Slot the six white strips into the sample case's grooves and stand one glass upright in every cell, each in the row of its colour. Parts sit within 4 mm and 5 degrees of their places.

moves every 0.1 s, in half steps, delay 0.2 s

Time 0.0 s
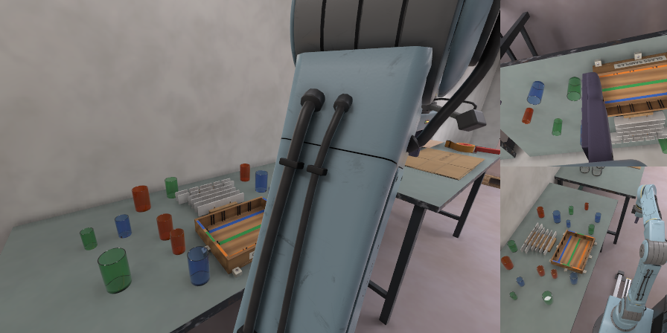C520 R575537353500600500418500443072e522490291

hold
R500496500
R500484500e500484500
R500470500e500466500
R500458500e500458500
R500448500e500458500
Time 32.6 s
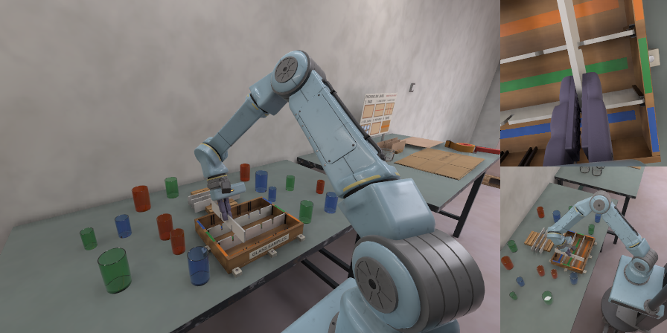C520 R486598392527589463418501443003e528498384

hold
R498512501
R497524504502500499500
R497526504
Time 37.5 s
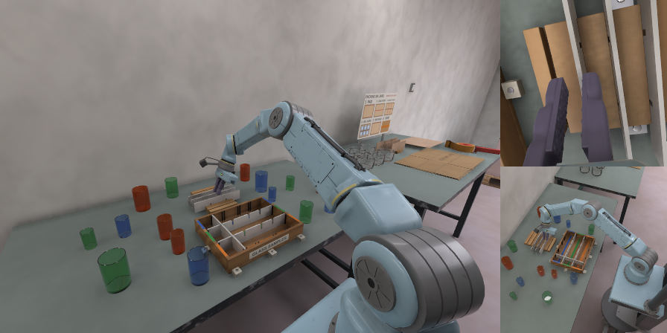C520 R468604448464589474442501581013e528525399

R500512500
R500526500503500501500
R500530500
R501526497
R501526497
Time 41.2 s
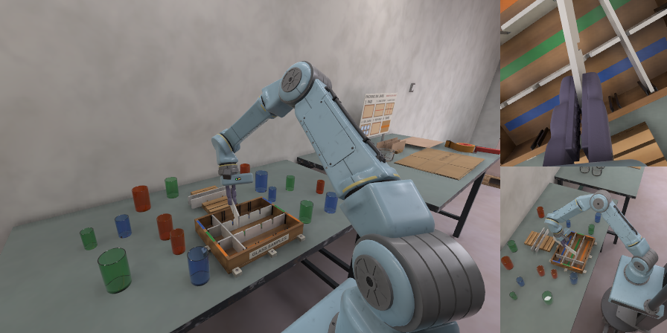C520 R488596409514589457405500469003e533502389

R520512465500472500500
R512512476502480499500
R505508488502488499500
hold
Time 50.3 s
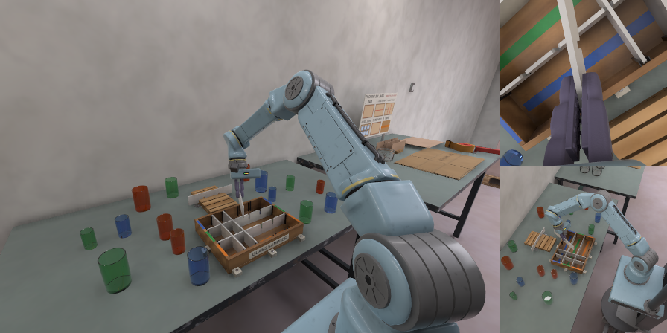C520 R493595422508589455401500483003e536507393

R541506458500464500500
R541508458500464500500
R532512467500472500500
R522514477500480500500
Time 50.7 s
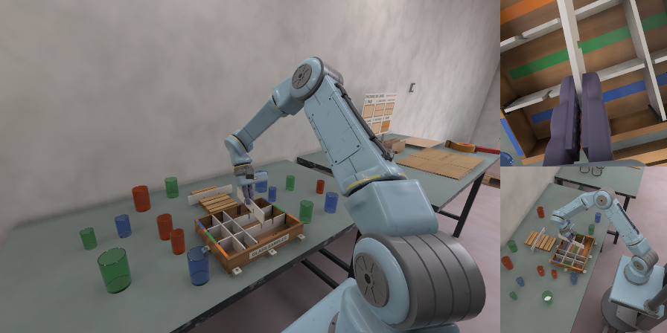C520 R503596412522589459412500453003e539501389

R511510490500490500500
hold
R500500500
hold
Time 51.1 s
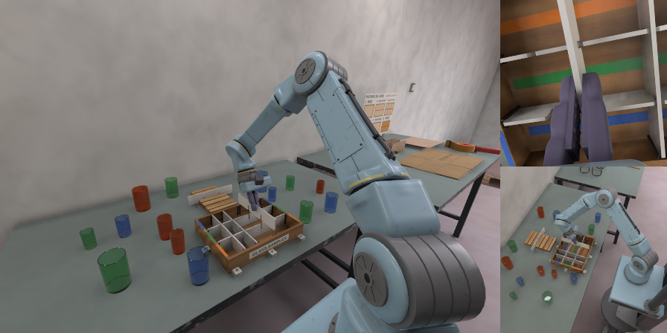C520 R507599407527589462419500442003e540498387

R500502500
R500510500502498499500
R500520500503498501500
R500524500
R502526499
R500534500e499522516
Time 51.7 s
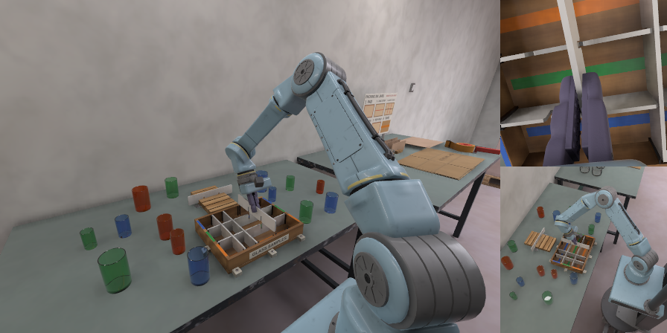C520 R507600407527589463419500441003e540499388

R498542501e499528519
R500538500e497524515
R500528500e497516511
R500514500e498508505
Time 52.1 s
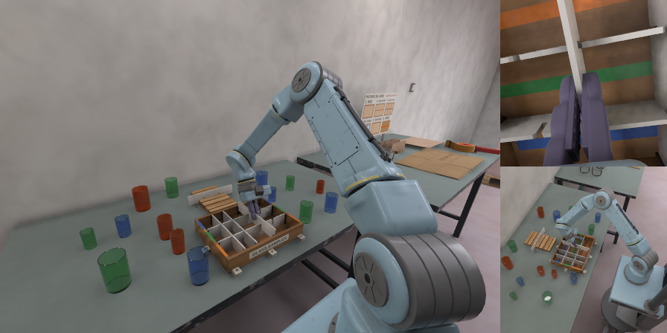C520 R508608407527589463419500441003e539504391

Re498502501
hold
hold
R500502500502500499510
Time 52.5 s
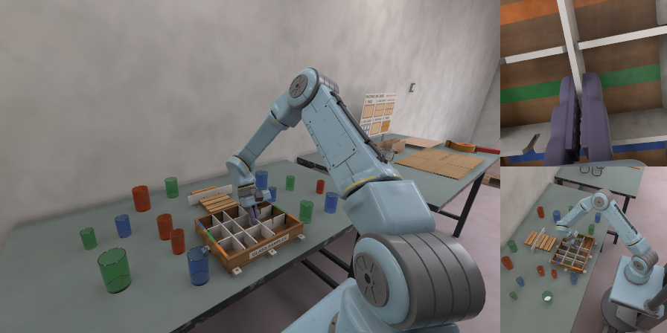C520 R508612407527589463419500441003e539506392

R500500500502500499507
R500500500501500502500
hold
R500492500
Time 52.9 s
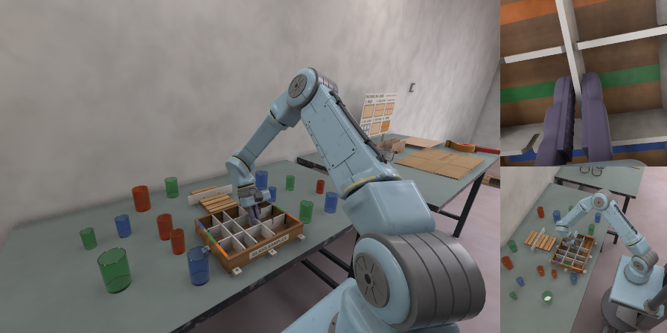C520 R508612407527589464419501441007e538506392

R497476499
R494464501500496500500
R490460507500490500500
R482466521500482500500
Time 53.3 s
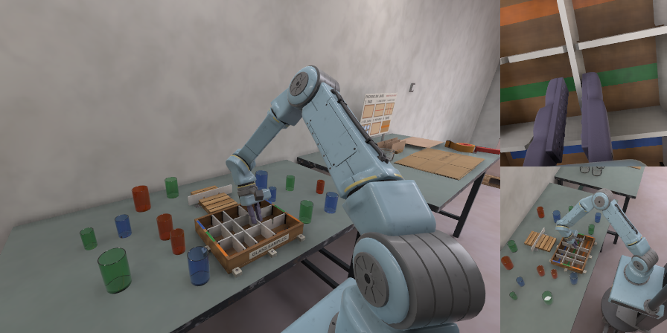C520 R507610407527589464419500441013e539504391

R471474536500472500500
R463486546499466498500
R463492549499462498500
R463494546500462500500e466528509
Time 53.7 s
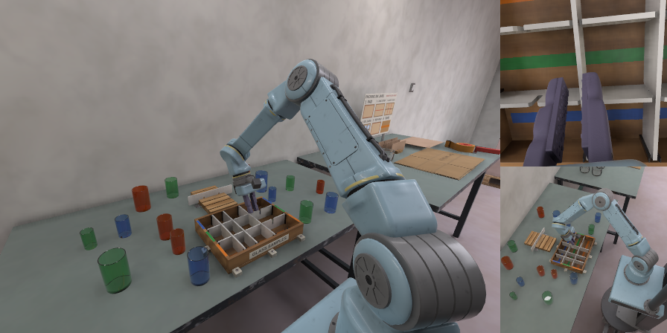C520 R503602412531589468428500431013e536502389

R465496546500462500500
R466500543500462500500
R464500544500462500500
R466500543502464499500
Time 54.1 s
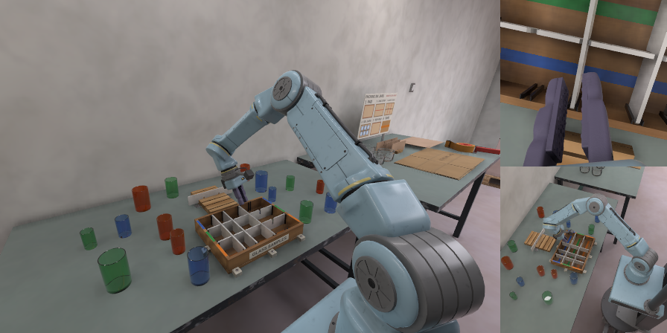C520 R495601422540589477450500413013e527508391

R467500545502462499500
R468500542500462500500
R468500542500462500500
R466500543500462500500
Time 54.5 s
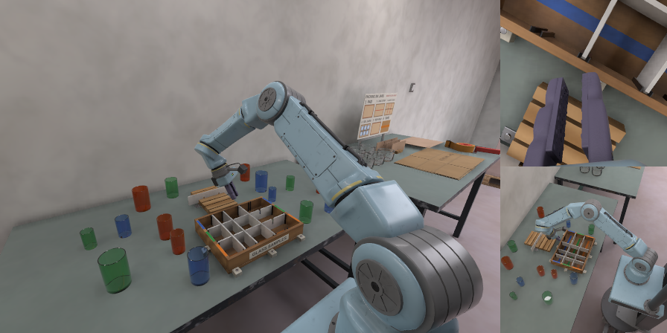C520 R488600432545589490478500402013e519514391

R464500544501462502500
R465502546501462502500
R467502545502464499500
R463504545502464499500
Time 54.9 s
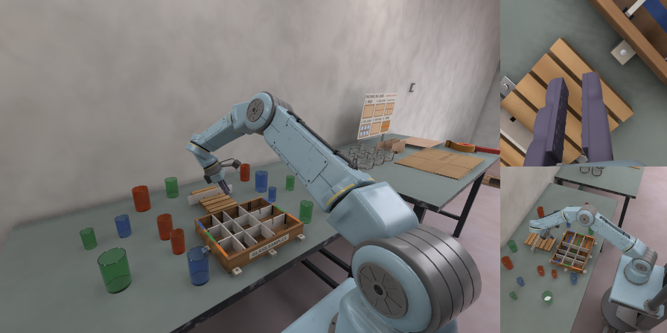C520 R481600440546589501504500400013e512520391

R461504546500462500500
R461504550500462500500
R460508553500462500500
R463512545500468500500
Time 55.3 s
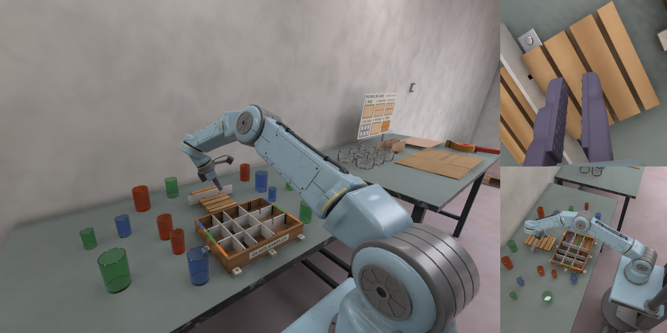C520 R472601451544589516535499406013e506528391

R472514533501476502500
R483512520501484502500
R496506509
hold
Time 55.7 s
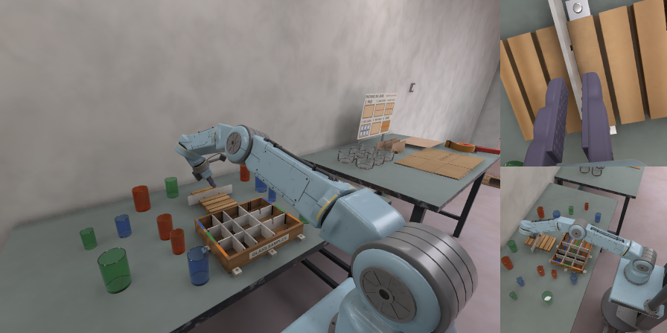C520 R464603461539589526557499418013e500540390

hold
R500512500502500499500
R502524499
R501528502
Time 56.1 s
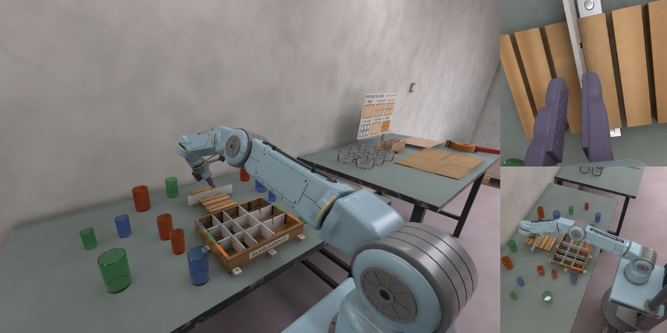C520 R463604462538589527559499419013e499541390

R501526502
R498526501
R498522501
R499514503
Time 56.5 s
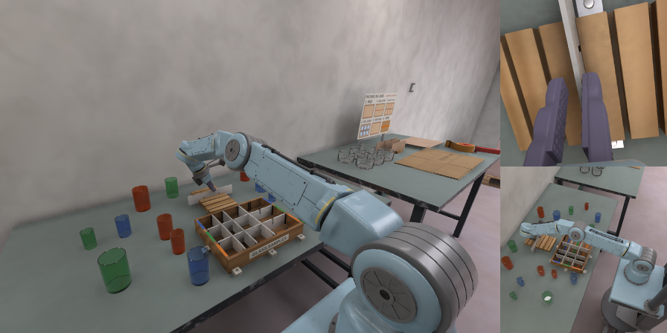C520 R463609462538588528559500419013e499544391

hold
hold
R499498498500500500487
hold
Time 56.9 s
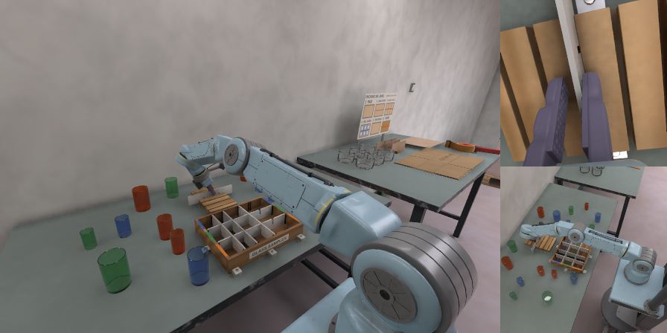C520 R463612463538588528559500419013e498547391

R500500500
hold
hold
hold
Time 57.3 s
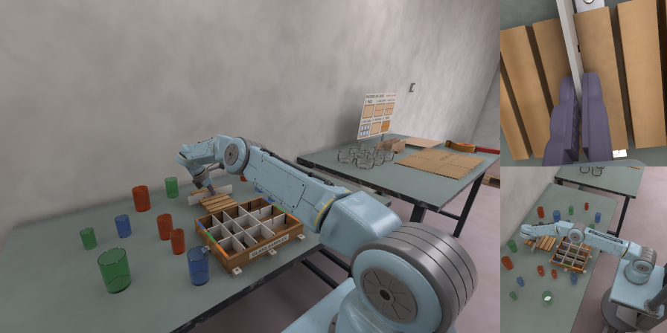C520 R463612462538588528559500419003e498547391

R500498500
R500486500
R502472499
R503460496500506500500
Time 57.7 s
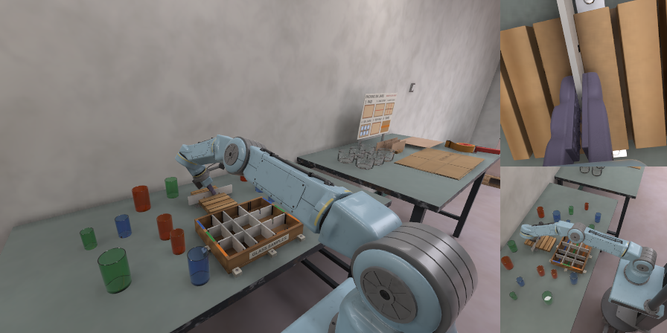C520 R463612462538588528559500419003e498547391

R510454493500514500500e508480502
R522450482500526500500e517460502
R538454469500534500500
R545464461500538500500
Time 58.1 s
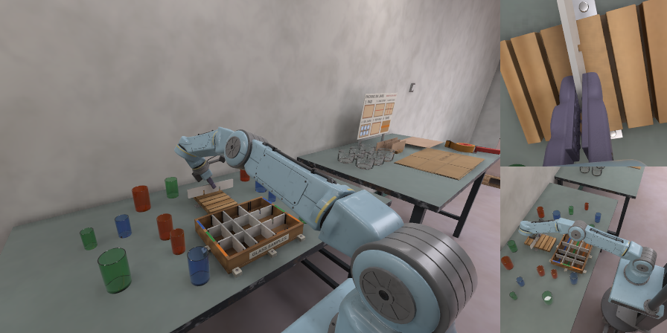C520 R464603461540588525553500415003e499542391

R547478457498538501500
R550486458497538499500
R547490457499538498500
R546492458500538500500
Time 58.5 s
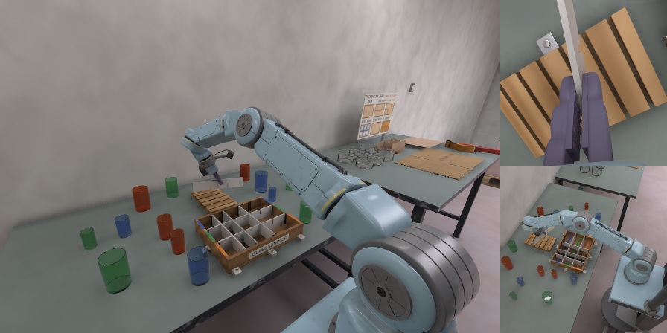C520 R474596453545589513527500404003e506528391

R545494461500538500500
R543498461500538500500e539470504
R543500461500538500500
R545498461498538501500
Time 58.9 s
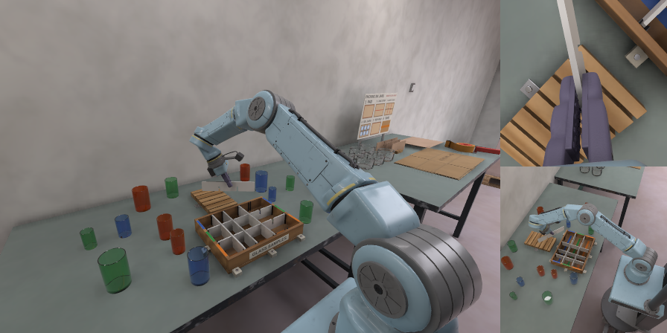C520 R485595444547588500498501400003e514518391

R542498460498538501500
R544500459500538500500
R545500461499538498500
R545500461500538500500
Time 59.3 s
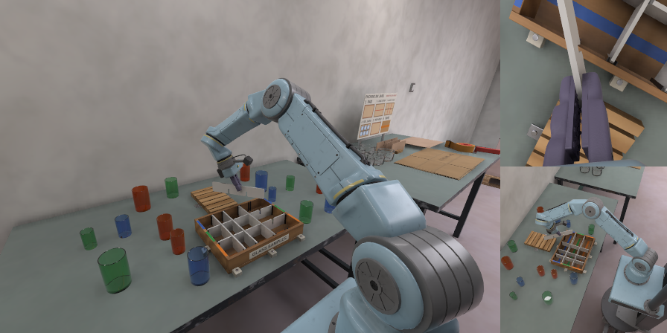C520 R493595436545589488473501404003e523512391

R545502461500538500500
R546502460500538500500e550474496
R547504457498538501500e553476497
R549506456498536501500e551474493
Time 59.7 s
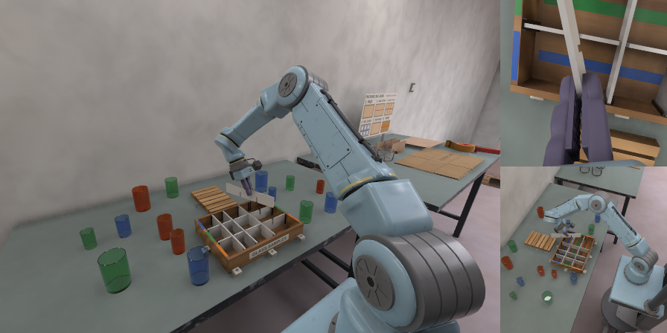C520 R504595426538589475443501418003e532505390

R549508456500534500500e547476491
R540512465500528500500
R526514477500520500500
R512510489499510498500
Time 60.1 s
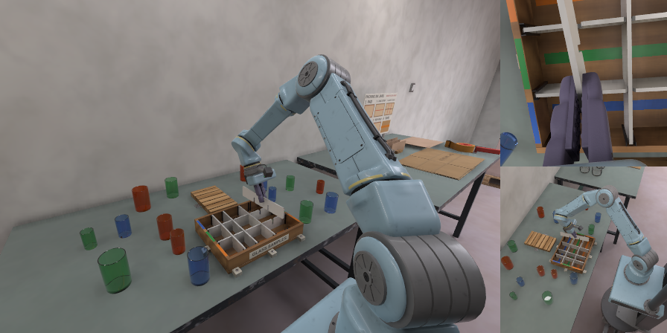C520 R515597416530589465423501436003e543500389

hold
R500500500500500500500
hold
R500502500
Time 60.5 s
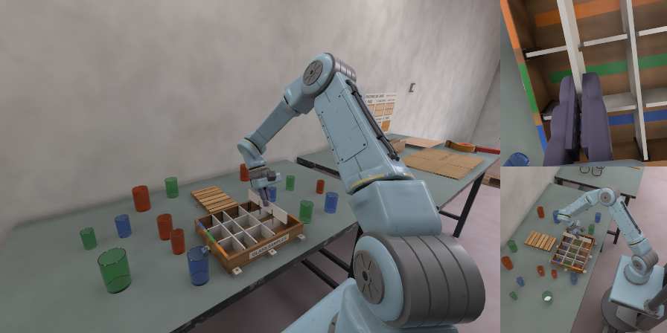C520 R517598414528589463419501441003e546499388

R502510499498500501500
R503520496
R503524496
R500526500
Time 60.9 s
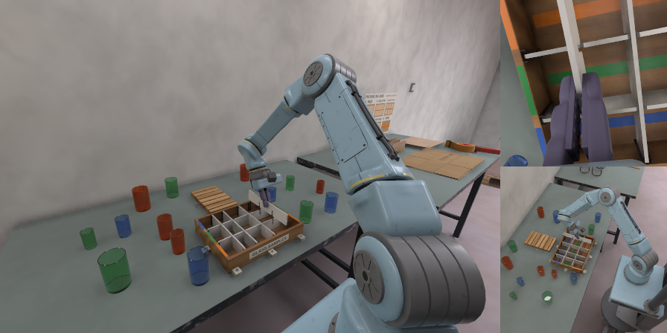C520 R518600414527589462419500441003e546499389

R501534502
R500544500
R500540500
R500530500
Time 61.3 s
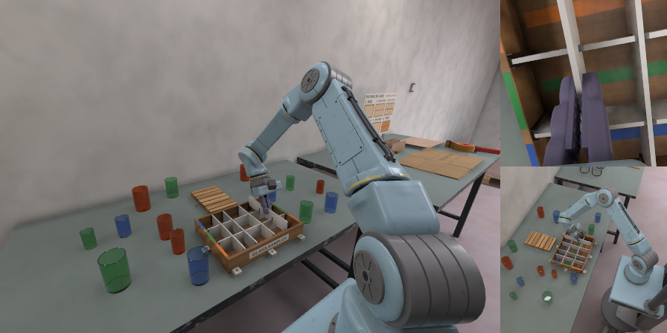C520 R518607414527589462419500442003e545503391

R498514501
hold
hold
hold
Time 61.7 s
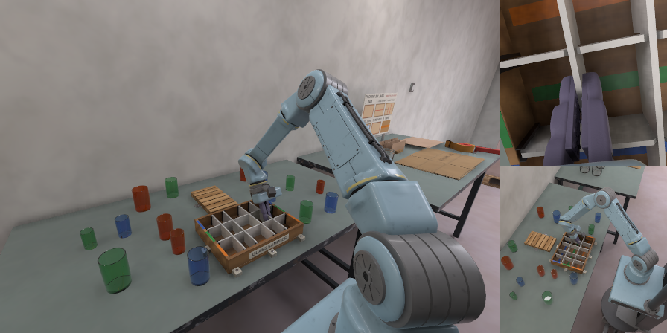C520 R518612414527589462419500441003e544507394

R500500500500500500510
R500500500500500500507
hold
hold
R499494498
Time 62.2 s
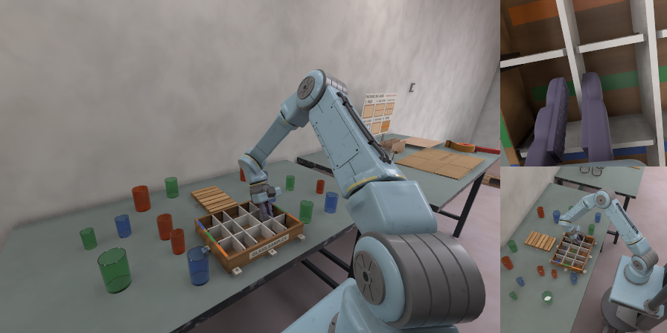C520 R518612414527589462419500441013e544507394

R497480499
R498464501
R498450505501500502500
R501448524502498504500
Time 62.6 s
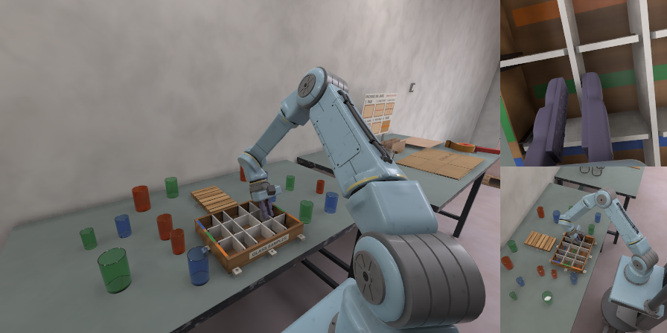C520 R517609413527589462419500441013e544506393

R507456551504494503500e512494498
R510470574504494503533
R511484589505494504500
R510494596507492505500
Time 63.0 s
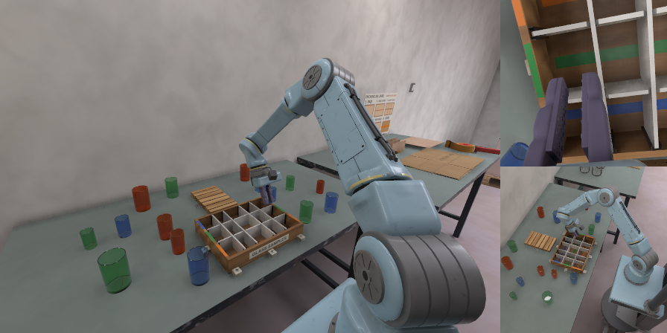C520 R518600419527590465420500440013e546501390

R510500596507492505500
R510504596507492505500
R512508595506492503500
R509514577505494504500
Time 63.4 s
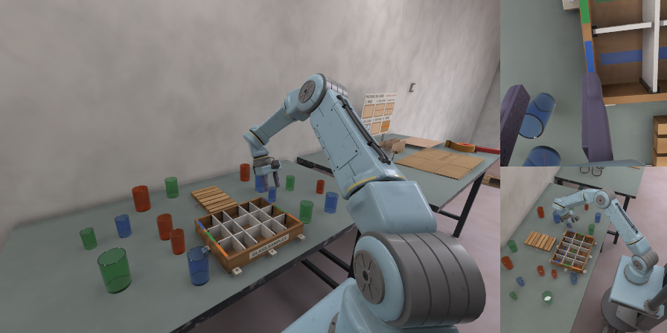C520 R520597442525592471424500435046e546509395

R507520553504496503500
R505516531
R500508513
hold
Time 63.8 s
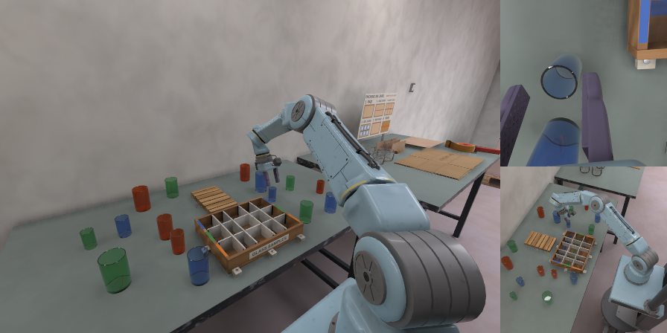C520 R522600457524594474427500431046e543521401

hold
hold
R502516499
R504530498
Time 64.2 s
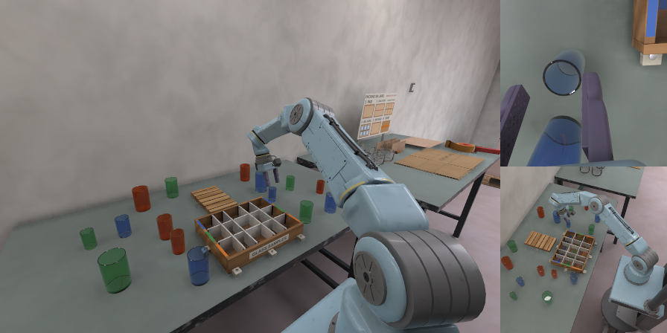C520 R522601458525594475427500431046e542523402

R504536500
R504530503
R502518504
hold
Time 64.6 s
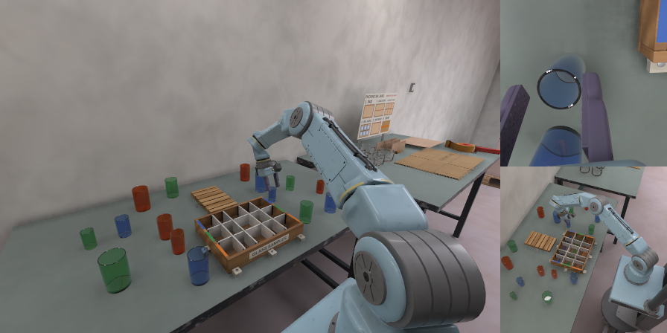C520 R523607458525594475427500431046e543526403

hold
R500500500501500502460
R500500500501500502460
R502500499500500500460
R500500500500500500466
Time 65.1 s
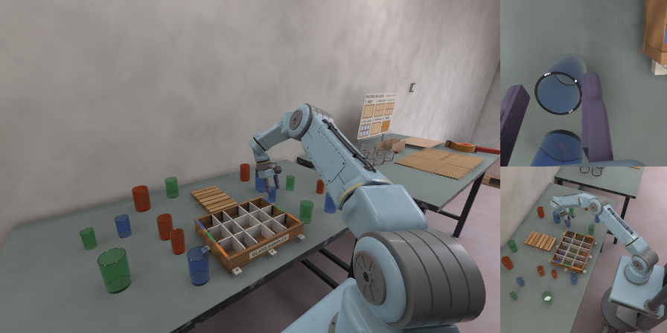C520 R523608458524594475427500431044e543527403

hold
hold
R500498500
R499486498
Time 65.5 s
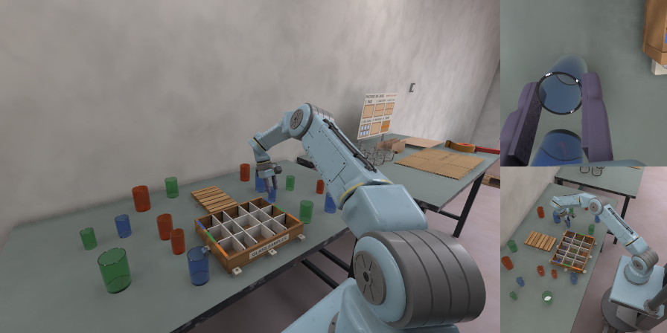C520 R523608458524594475427500431033e543527403

R498468496
R493450490e503470489
R483438482e501458484
R469440467499498498500e492450477
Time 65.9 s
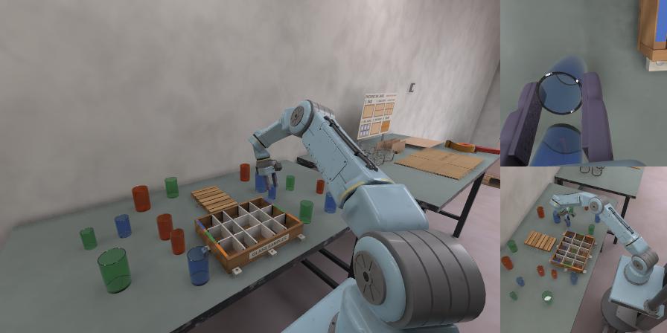C520 R523605458524594475427500431033e543525403

R453448450
R442464438500498500500
R436474430
R434484426500498500500
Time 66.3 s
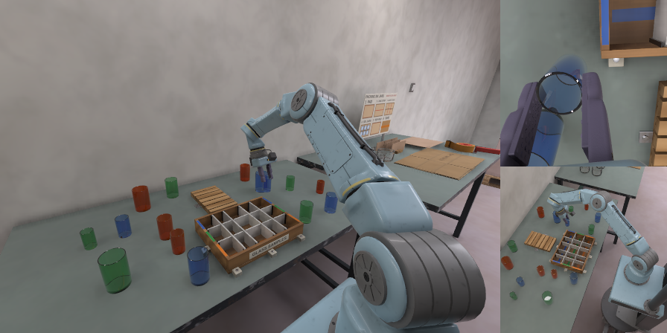C520 R517593451525594475428501431033e542514398

R432492427
R431496426
R432500427e474482480
R433502429500498500500e473488483
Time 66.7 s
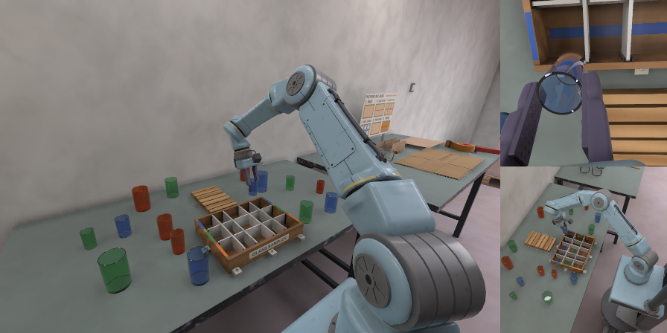C520 R500589433525594476428501430033e537505391

R432502427
R434504426498498501500
R438510431
R453514450
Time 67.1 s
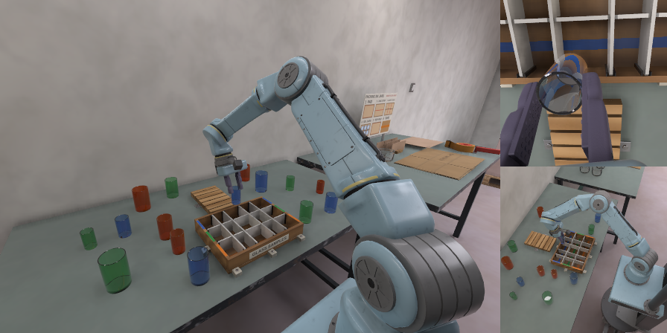C520 R487589420525594476429501430033e530501386

R468514465
R485510485
R495504496
hold
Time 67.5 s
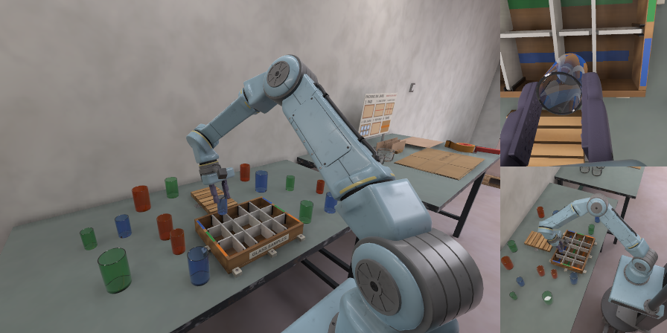C520 R476592407525594476429500429033e524501384

hold
hold
R501512502
R501524502502500499500
R501530502
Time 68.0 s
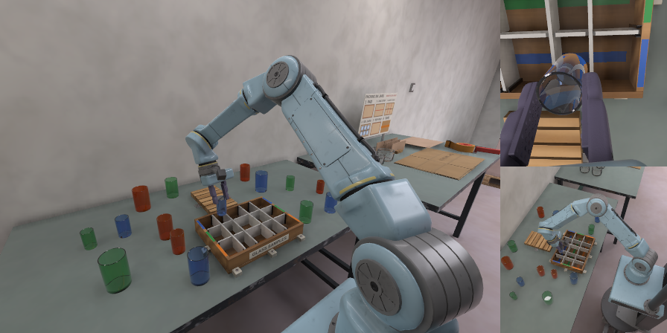C520 R476592407524594475429500429033e523501384

R500532500
R498538501e495524516
R498542501e496528518
R501536502
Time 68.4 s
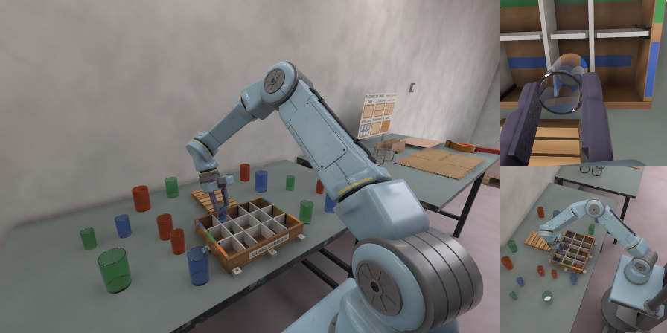C520 R476600408525594476429501429033e522504385

R502524499
R500510500
hold
hold
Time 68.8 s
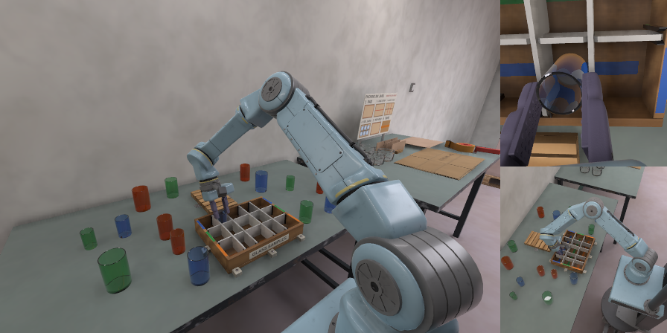C520 R476606408525594476429501429033e521509388

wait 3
R500502500500500500510
R500502500500500500507
hold
hold
